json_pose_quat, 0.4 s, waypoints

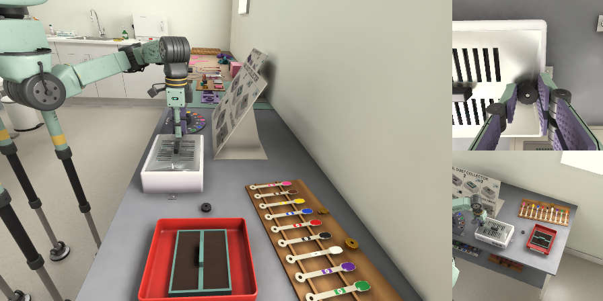R 625 61 94, 0 -1 -100, -15 99 -1, 23. Base. Camera 827 -601 415, -5 86 -50, 99 9 5
{"arm": {"position": [0.625, 0.061, 0.094], "rotation": [0.001, 0.076, -0.997, 0.003], "gripper": 0.023}, "base": [0.000, 0.000, 0.000]}

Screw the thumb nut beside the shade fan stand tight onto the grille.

{"arm": {"position": [0.626, 0.061, 0.094], "rotation": [0.002, 0.087, -0.996, 0.003], "gripper": 0.040}}
